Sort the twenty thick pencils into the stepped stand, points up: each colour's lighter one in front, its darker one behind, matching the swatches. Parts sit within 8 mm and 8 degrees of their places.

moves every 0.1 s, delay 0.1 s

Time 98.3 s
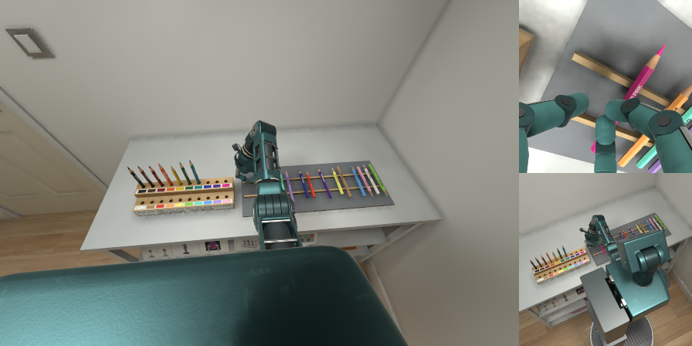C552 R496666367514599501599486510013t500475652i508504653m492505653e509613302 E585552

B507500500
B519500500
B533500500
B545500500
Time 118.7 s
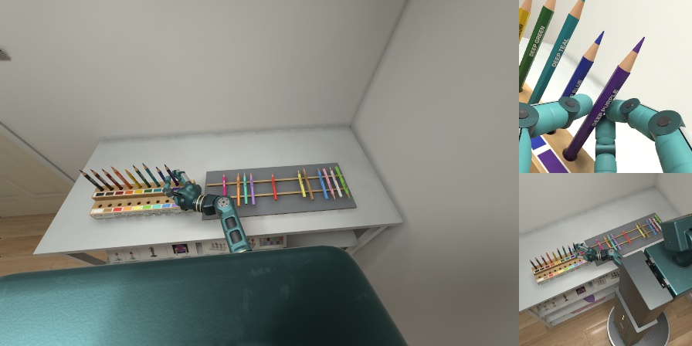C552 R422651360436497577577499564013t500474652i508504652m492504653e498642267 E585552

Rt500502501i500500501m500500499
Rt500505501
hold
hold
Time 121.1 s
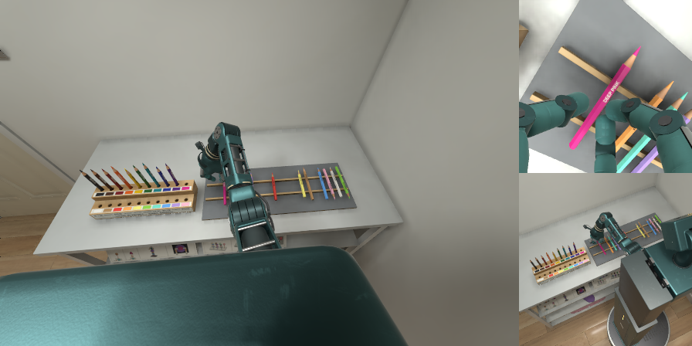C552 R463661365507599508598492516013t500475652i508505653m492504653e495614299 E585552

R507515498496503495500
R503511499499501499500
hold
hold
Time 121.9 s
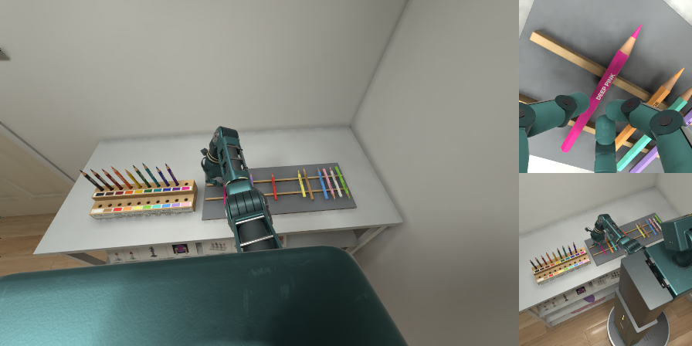C552 R466670364514599502598486514013t500475652i508505653m492504653e494609302 E585552

R501511500
R501508500
R501505500
R500503500
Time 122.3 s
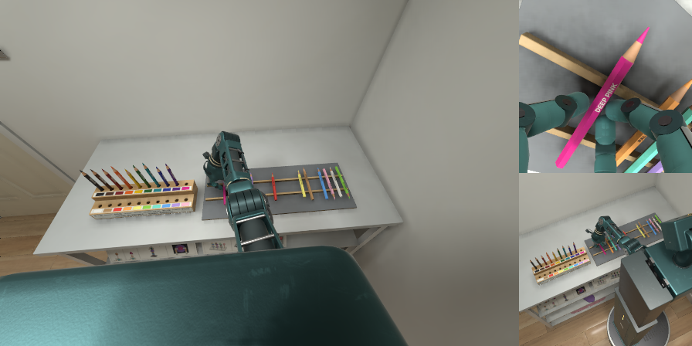C552 R467674365513599502598486514013t500475652i508505653m492504653e494608302 E585552

hold
R500500500
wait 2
Rt500506501
hold
Rt500505500
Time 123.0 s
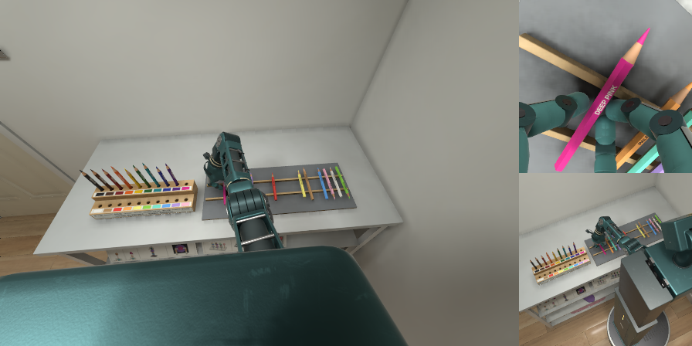C552 R467675365513599502598486514011t500477653i508505653m492504653e494608302 E585552

Rt500504499i499499500
Rt500504498i498499499m501499499
Rt500505497i497498499m502499499
Rt500505497
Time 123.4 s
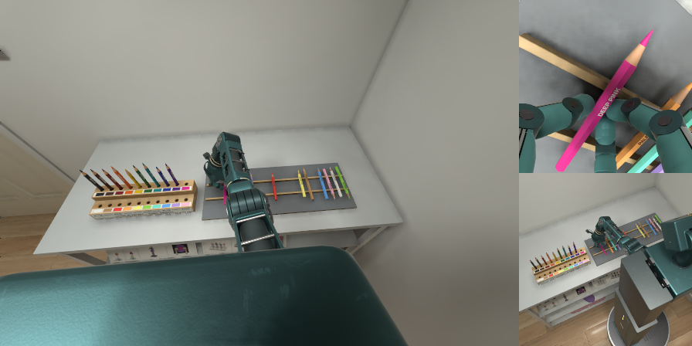C552 R467675365513599502598486514009t500480653i508505653m492505653e494608302 E585552

Ri496498498m503498499
hold
hold
R499492500
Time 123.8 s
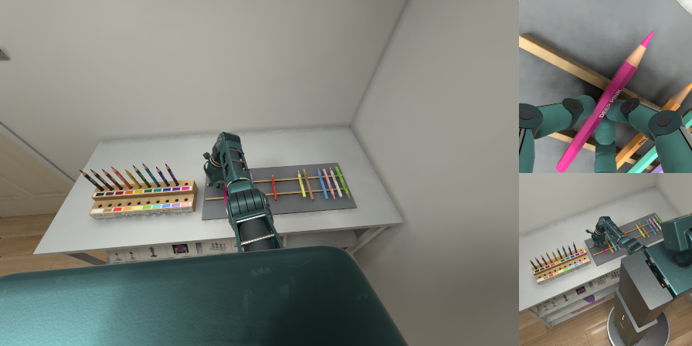C552 R467675365513599502598486514008t500481652i507504653m492504653e494608302 E585552

R498484500
R495478501503498502500
R492475502506496505500
R488478504511492510500
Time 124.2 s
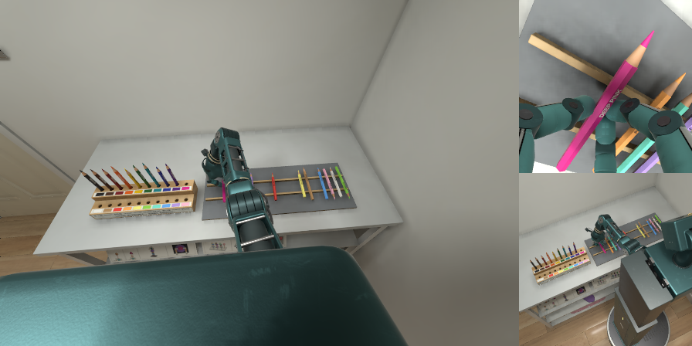C552 R465667365511599506598488515008t500481652i507504653m492504653e494612300 E585552

R485482507516488515500
R482484506520486518500
R481484504523486519500
R481483500525486519500
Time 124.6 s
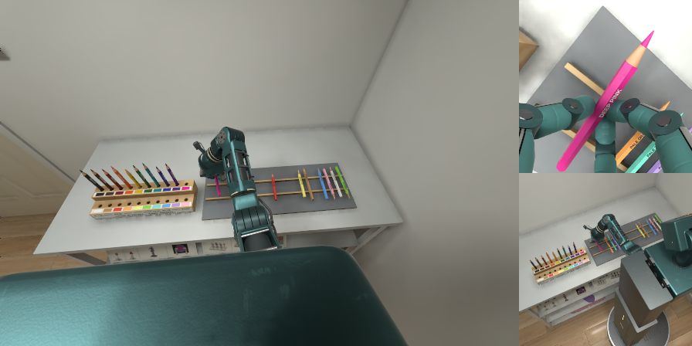C552 R457659368485594531595505532008t500481652i507504653m492504653e499624292 E585552

R481481496527487520500
R481480493529488520500
R482478490530490519500
R483475487530491518500
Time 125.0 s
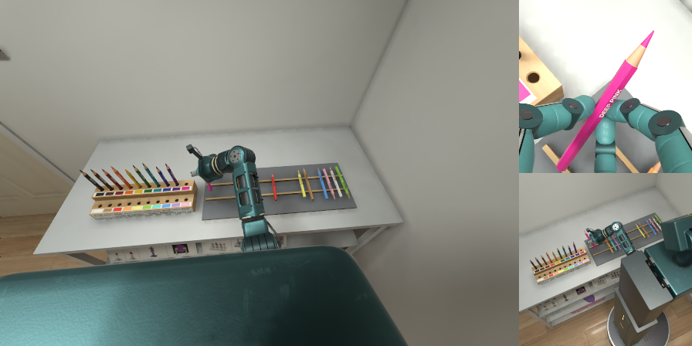C552 R449650367456570556585512551008t500481652i507504653m492504653e503634283 E585552

R483473484531493518500
R483480481530495517500
R482491481527498515500
R481504487521501511500
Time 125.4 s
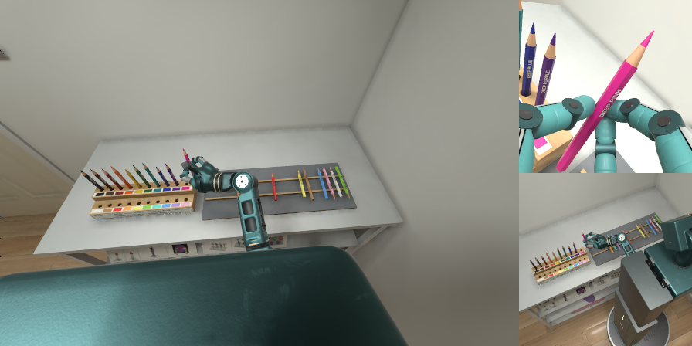C552 R440638360435520574576506565008t500481652i507504653m492504653e505645265 E585552

R481515495515502507500
R484513505508502503500
R488505511
R493500508
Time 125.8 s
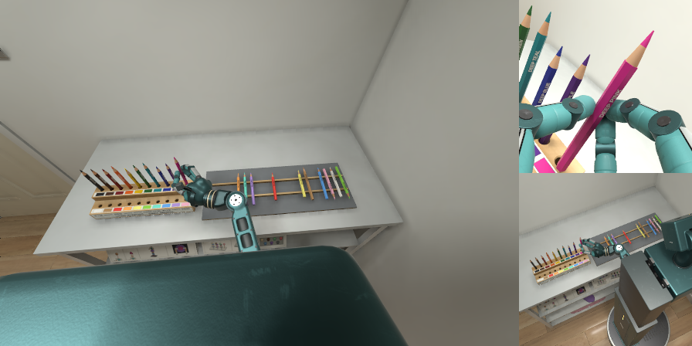C552 R432641359437500577577500563008t500481652i507504653m492504653e503645264 E585552

R498500503
hold
hold
R499503500
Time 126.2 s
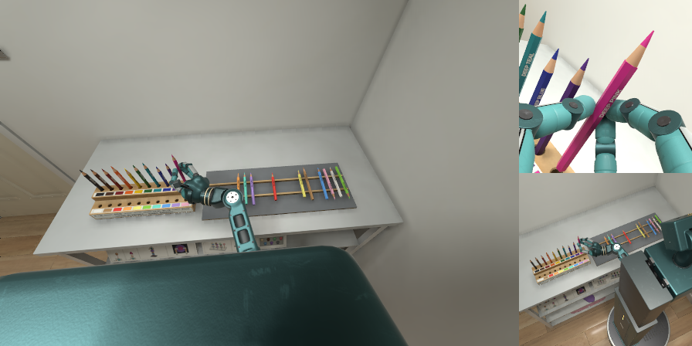C552 R431641361436500577577500564008t500481652i507504653m492504653e503644265 E585552

R499507501499500499500
R499508501
R500507500
R500508499
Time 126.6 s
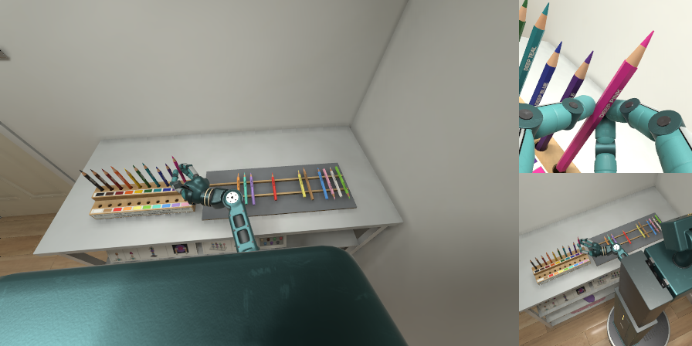C552 R431644361436501577577500564008t500481652i507504653m492504653e502644265 E585552

R500511499
R500513500
R500514500
R500513500
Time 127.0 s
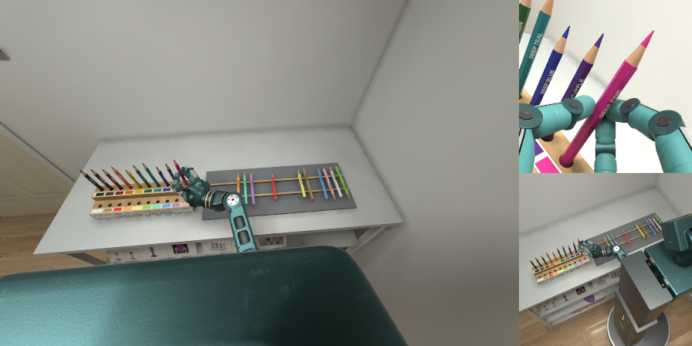C552 R431648361436501577577500564008t500481652i507504653m492504653e502644265 E585552

R500511500
hold
R500501500
hold
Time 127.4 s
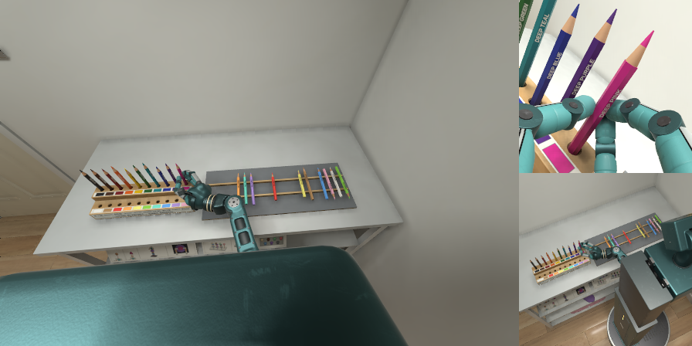C552 R431653361436501577577500564008t500481652i507504653m492504653e502644265 E585552

hold
Rt500493500i500500499m501500499
Rt500490500
Rt500488499i499500499m501499498
Rt500496500i499500500m500500499
